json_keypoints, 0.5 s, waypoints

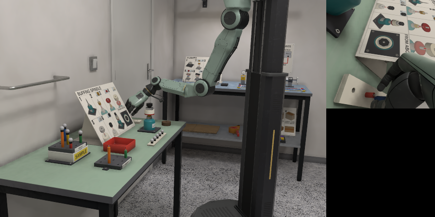R 570 -409 54, 34 -46 -82, 81 59 0, 11, tips 19 35 148, 20 78 150, 8 52 90, -13 48 80. Base. Camera 831 1620 523, -22 -95 -21, -97 22 2
{"arm": {"points": [529.7, -354.3, 152.7, 557.8, -418.6, 54.1, 582.8, -400.3, 54.2], "thumb": [19.4, 34.9, 148.4], "index": [20.4, 77.8, 150.2], "middle": [8.0, 52.2, 89.7], "ring": [-13.5, 48.3, 79.6]}, "base": [0.0, 0.0, 0.000]}

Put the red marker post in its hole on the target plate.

{"arm": {"points": [528.6, -354.0, 135.1, 556.9, -418.5, 36.7, 581.8, -400.2, 36.8], "thumb": [19.5, 34.9, 148.4], "index": [20.3, 76.7, 150.2], "middle": [8.1, 52.0, 89.3], "ring": [-13.5, 48.1, 79.5]}}
